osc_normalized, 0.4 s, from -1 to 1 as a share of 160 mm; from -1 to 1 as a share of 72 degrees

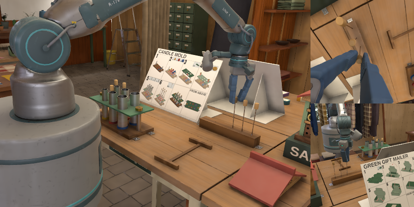R 713 151 159, 0 0 -100, -96 27 0, 14. Base. Camera 60 -791 522, 31 89 -33, 95 -32 3

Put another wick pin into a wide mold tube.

[0.000, 0.002, 0.106, 0.000, 0.000, 0.000, 0.73, 0.000, 0.000, 0.000]
